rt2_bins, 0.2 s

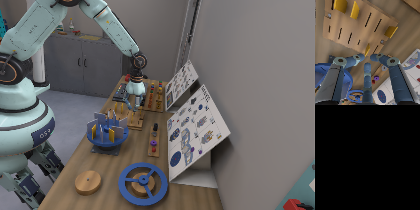R 450 169 111, 0 0 -100, 100 1 0, 17, tips 0 -17 146, 14 8 146, -14 8 146. Base. Camera 607 -606 569, -4 88 -47, 98 12 14

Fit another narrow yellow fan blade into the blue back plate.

0 128 133 110 128 128 141 224 128 128 128 128 128 128 128 128 128 128 128 128
